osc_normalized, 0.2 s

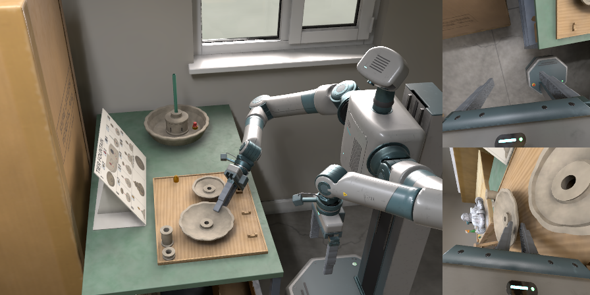R 591 -31 36, 56 65 -52, -34 -39 -86, 21. L 346 392 233, 0 0 -100, 0 -100 0, 128. Base. Camera 757 1366 1321, -10 -81 -58, -99 12 0

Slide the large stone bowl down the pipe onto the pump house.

[0.001, 0.006, 0.003, 0.000, 0.000, 0.000, 1.00, 0.000, 0.000, 0.000, 0.000, 0.000, 0.000, -1.00, 0.000, 0.000, 0.000]
